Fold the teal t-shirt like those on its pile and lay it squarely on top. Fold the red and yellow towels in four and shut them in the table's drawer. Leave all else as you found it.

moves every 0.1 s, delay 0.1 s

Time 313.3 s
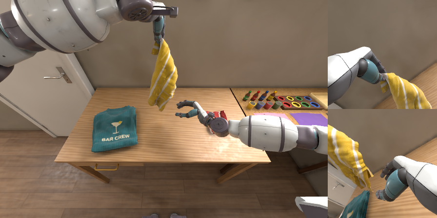C548 R526636375407531521522500598050t522523653i530593655m506593655e654575284 L496543397507591541485542411000t518452654i529437655m505441654e379534324 E500549

R474507506501505504500
R479505506501505503500
R488504504
hold
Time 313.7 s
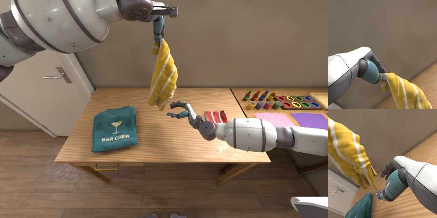C548 R513639378408525529530500595050t522523653i530593655m506593655e647583291 L496543397507591541485542411000t518452654i529437655m505441654e379534324 E500549

R500500500
hold
hold
hold
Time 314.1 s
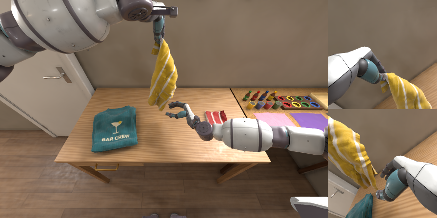C548 R512639378408525530531500595050t522523653i530593655m506593655e645584292 L496543397507591541485542411000t518452654i529437655m505441654e378534324 E500549

hold
hold
R497501501e497499504
R494501502e495500506
R491501503e493502507
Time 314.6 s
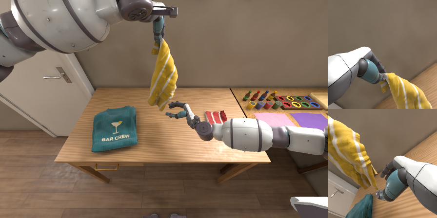C548 R512640378408525530531500595050t522523653i530593655m506593655e645584293 L496543397507591541485542411000t518452654i529437655m505441654e378534324 E500549

R490503504e493504507
R489503505e491505509
R488502505e491504509
R488502505e490504509
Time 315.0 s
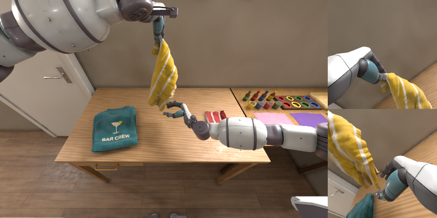C548 R508641380408525530531500595050t522523653i530593655m506593655e642585296 L496543397507591541485542411000t518452654i529437655m505441654e379534324 E500549

R487502505e490504509
R488503504e491505509
R489502504e492504508
R491501504e493503506
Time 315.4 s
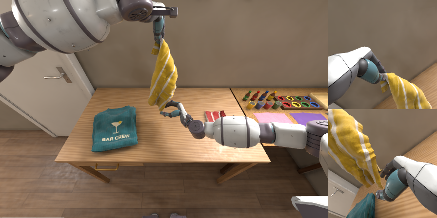C548 R503642382408525530531500595050t522523653i530593655m506593655e638587299 L496543397507591541485542411000t518452654i529437655m505441654e379534324 E500549

R493500504e494502505
Re496501503
hold
hold
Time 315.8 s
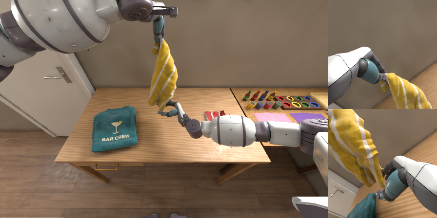C548 R500642383408525530531500595050t522523653i530593655m506593655e636588301 L496543397507591541485542410000t518452654i529437655m505441654e379534324 E500549

hold
hold
R499500500
Rt500503500i500497500m500497500
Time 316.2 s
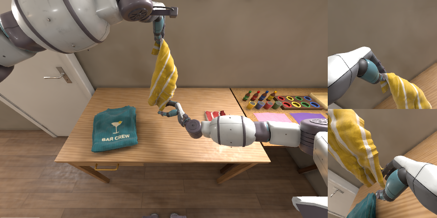C548 R500642383408525530531500595050t522523653i530593655m506593655e636588302 L496543397507591541485542411000t518452654i529437655m505441654e378534324 E500549

Rt500505500i500495500m500495500
Rm500495500
Rt500504500i500495500m500495500
Rt500503500i500495500m500495500
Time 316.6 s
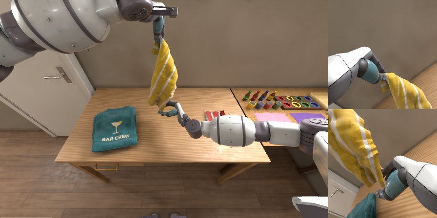C548 R500642383408525530531500595042t522527653i530589655m506589655e636588302 L496543397507591541485542411000t518452654i529437655m505441654e379534324 E500549

Rt500503500i500495500m500495500
Rt499503500i500495500m500495500
Rt499504500i500495500m500495500
Rt500504500i500495500m500495500
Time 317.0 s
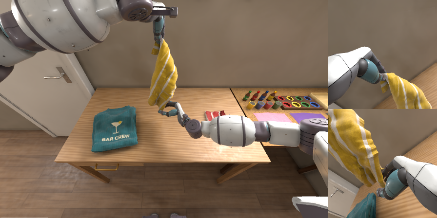C548 R500642383408525530531500595033t522530653i530583655m506583655e636588302 L496543397507591541485542411000t518452654i529437655m505441654e379534324 E500549

Rt500504500i500495500m500495500
Rt500504500i500495500m500495500
Rt500504500i500495500m500494500
Rt500504500i500495500m500494500
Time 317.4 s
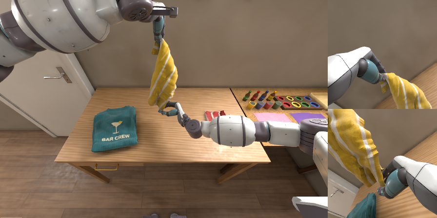C548 R500642383408525530531500595022t521535653i530577655m506577655e636588302 L496543397507591541485542411000t518452654i529437655m505441654e379534324 E500549

Rt500504500i500495500m500494500
Rt500505500i500495500m500494500
Rt500505500i500494500m500494500
Rt500505500i500494500m500495500
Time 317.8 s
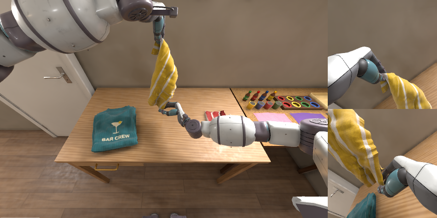C548 R500642383408525530531500595010t522540653i530571655m506570655e636588302 L496543397507591541485542411000t518452654i529437655m505441654e379534324 E500549

Rt500505500i500494500m500495500
Rt500505500i500494499m500494499
Rt500505500i500495499
Rt500506500
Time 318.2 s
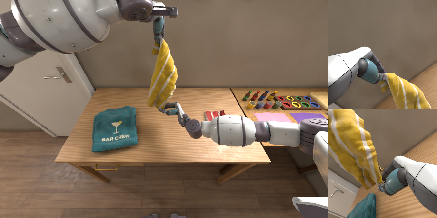C548 R500642383408525530531500595000t522545653i530564655m506563655e636588302 L496543397507591541485542411000t518452654i529437655m505441654e379534324 E500549

Rt500507499
Rt500506498i499495498m500499500
Rt501518494i499486495m501495498
Rt503528488i498479491m501491495
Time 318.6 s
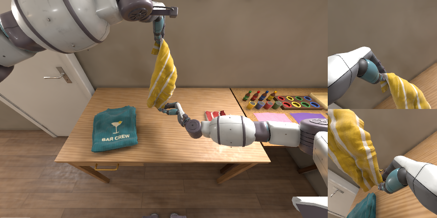C548 R500642383408525530531500595000t522546654i530565656m506561654e636588302 L496543397507591541485542411000t518452654i529437655m505441654e379534324 E500549

Rt503533486i498476490m501490495
hold
hold
Ri496478490
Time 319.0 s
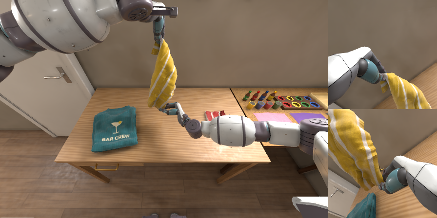C548 R500642383408525530531500595000t521549653i533562655m506559654e636588302 L496543397507591541485542411000t518452654i529437655m505441654e379534324 E500549

hold
hold
hold
hold
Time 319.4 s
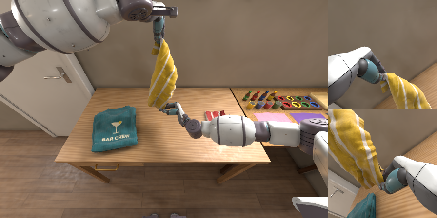C548 R500642383408525530531500595000t520549653i531563655m506559654e636588302 L496543397507591541485542411000t518452654i529437655m505441654e379534324 E500549

hold
hold
hold
hold
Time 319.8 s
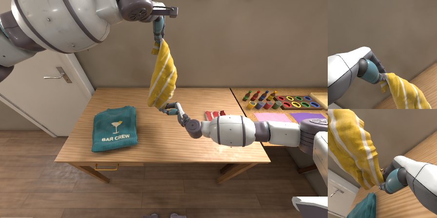C548 R500642383408525530531500595000t520549653i531563655m506559654e636588302 L496543397507591541485542411000t518452654i529437655m505441654e379534324 E500549

hold
hold
hold
hold
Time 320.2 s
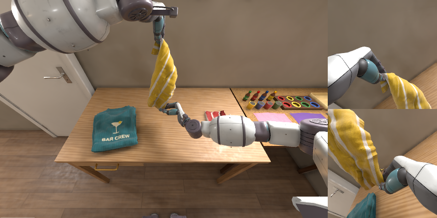C548 R500642383408525530531500595000t520549653i531563655m506559654e636588302 L496543397507591541485542411000t518452654i529437655m505441654e379534324 E500549

hold
hold
hold
hold
hold
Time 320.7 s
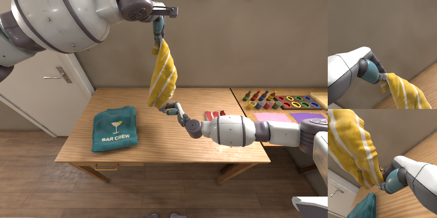C548 R500642383408525530531500595000t520549653i531563655m506559654e636588302 L496543397507591541485542411000t518452654i529437655m505441654e379534324 E500549

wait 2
R501500500
R504500500500498500500 L499500500
R508499501500496499500 L497500500500501500500
R512498501500495498500 L497500500
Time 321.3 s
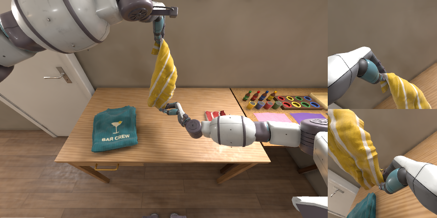C548 R500642383408525530531500595000t520549653i531563655m506559654e636588301 L496543397507591541485542411000t518452654i529437655m505441654e378534324 E500549

R513497502500494498500 L496500500499501499500
R513497501500494498500 L496501500
R513496502500493498500 L495501500499500499500
R515495502499493498500 L495502500499500499500
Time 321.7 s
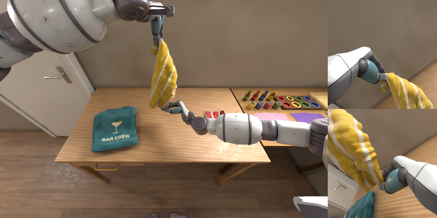C548 R505641383406527522522499597000t520549653i531563655m506559654e640584299 L494543397508591541484541410000t518452654i529437655m505440654e377535323 E500549

R515493502499492498500 L494502500
R515491502500492498500 L494503500499501499500
R514490502500492498500 L494503500499501499500
R515490503500491497500 L493503501498501499500
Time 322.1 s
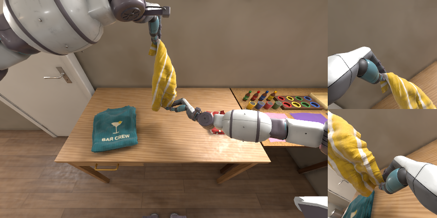C548 R510638384405530511512499599000t520549653i531563655m506559654e645581295 L492544397510591539484541410000t518452654i529437655m505440654e375536321 E500549

R514489503500491497500 L492503501
R511490503500493498500 L493503500499500499500
R509492502499494499500 L495504499
R509493502500495499500 L496503500499500499500
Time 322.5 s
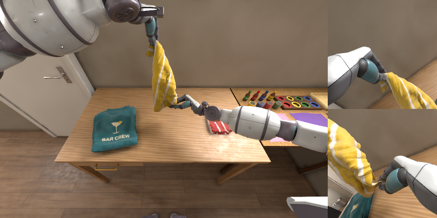C548 R516634384406533500500499600000t520549653i531563655m506559654e648585287 L489546397511592538484539409000t518452654i529437655m505440654e372537319 E500549

R511493502500495498500 L495503500
R511488503500493498500e496517487 L493503500499501499500
R511484504500492497500e497510493 L491506501499501499500
R512482503502493495500e503496499 L489508501497501497500
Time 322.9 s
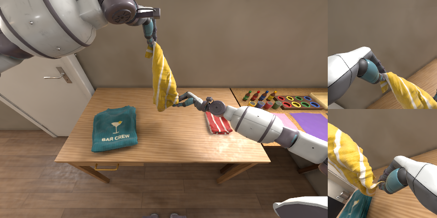C548 R520631385407536492491500600000t520549653i531563655m506559654e647596279 L487547397512592537484538409000t518452654i529437655m505440654e370538317 E500549

R512478504505495492500 L488510501496500495500
R512474504507496490500 L486511501496500494500
R512471504507497489500 L485515501496501494500
R511468504506497489500 L483519501496501494500e483510483
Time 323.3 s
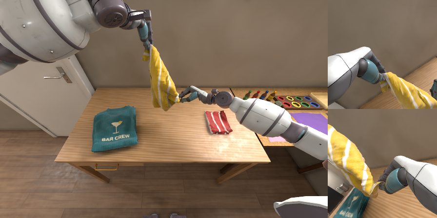C548 R525623386412546487483495599000t520549653i531563655m506559654e650591280 L483551397518593532486535407000t518451654i529437655m505440654e365541313 E500549

R511465505506496490500 L482520501496500494500e483509482
R509463505507496490500 L483521501496500494500
R509462505507497489500 L484521501496501494500
R507462505507497489500 L486523501495501494500
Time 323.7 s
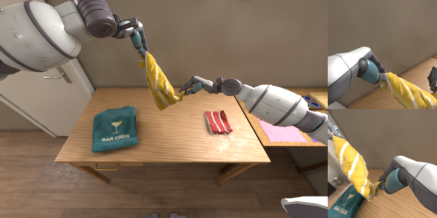C548 R530610388421560489478489597000t520549653i531563655m506559654e654580283 L476559397526593527488531406000t518451654i529437655m505440654e359545306 E500549

R505462504506496489500 L487523500495500494500
R503463504506497489500 L490522500496500494500
R501464504507498489500e501478510 L492521500496500493500
R499466503508501488500 L494520500496500493500
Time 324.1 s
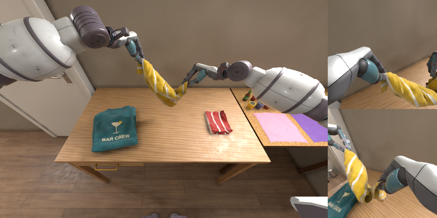C548 R533595390431572492472484595000t520549653i531563655m506559654e655571286 L471568397534592521490526404000t518451654i529437655m505440654e354551300 E500549

R498466502508504487500 L495519500496499493500
R496467501508506487500 L495518500496499493500
R496468501508507487500 L496519500496499492500
R496469502508506487500 L496518500497499493500e495507491
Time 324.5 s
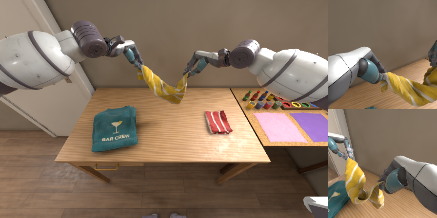C548 R533582391445583503473479594000t520549653i531563655m506559654e654563290 L470576397543589516493521402000t518451654i530437655m505441654e352555296 E500549

R496470502507506487500 L496518500497499493500e495506492
R495471502507506488500 L497517500497499493500e496506492
R496473502507506489500 L497518500496499493500
R495472502507505489500 L498515500497499494500
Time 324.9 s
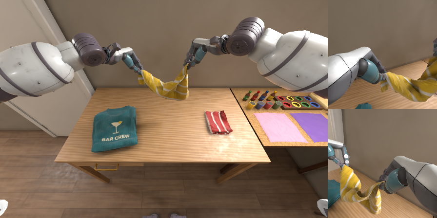C548 R532570392461591517477473594000t520549653i531563655m506559654e651558296 L468584397551585512496517401000t518451654i530437655m505440654e350558292 E500549

R495475502506504489500 L498516499497499495500
R495477502506504490500 L498515499497499495500
R495478502506504491500 L498513500498499495500
R495480501505504491500e488484516 L499513500498499495500
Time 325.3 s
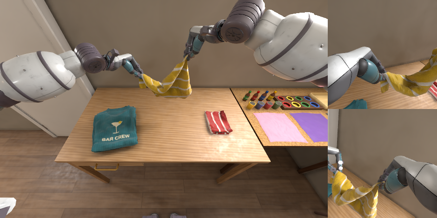C548 R531559394476593527479468592000t520549653i531563655m506559654e647553303 L468590397558581509498513401000t518451654i530437655m505440654e349561290 E500549

R494481501504504492500 L499512499498499496500
R495482501504504493500 L499511499498499496500
R495485501504503494500 L499509499498500497500
R497491501503502496500 L500506500499500498500
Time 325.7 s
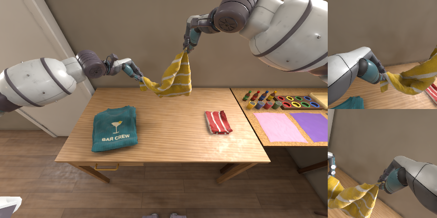C548 R529552394487593534480464591000t520549653i531563655m506559654e642547310 L468594396562578508500510401000t518451654i530437655m505440654e349564288 E500549

hold
R501501500500500499500
hold
hold
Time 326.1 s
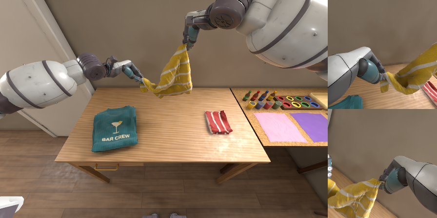C548 R528549395492593537481462591000t520549653i531563655m506559654e640546312 L468596396564576507500509400000t518451654i529437655m505440654e349564287 E500549

hold
hold
hold
hold
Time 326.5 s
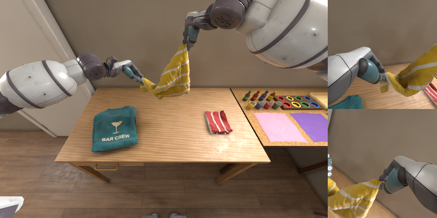C548 R529549395492593537481462591000t520549653i531563655m506559654e640546312 L468596396564577507500509400000t518451654i529437655m505440654e348564287 E500549

hold
hold
hold
hold
